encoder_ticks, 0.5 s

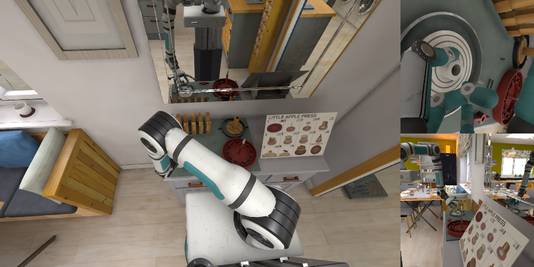R joints -49 72 101 -92 50 -116, 504 226 60, 64 -42 -64, -36 -90 24, 102, tips 0 -30 147, 110 -36 130, 69 94 130, -18 25 146, 20 7 93. Torso joints 929. Base. Camera 12 183 1016, 55 -5 -83, -9 -100 0
1486,2871,3198,1003,2611,725,102,0,-30,147,110,-36,130,69,94,130,-18,25,146,20,7,93,929,0,0,2048

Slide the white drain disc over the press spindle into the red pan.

1485,2907,3168,997,2611,734,102,0,-30,147,112,-37,130,69,95,130,-17,25,146,20,7,93,929,0,0,2048
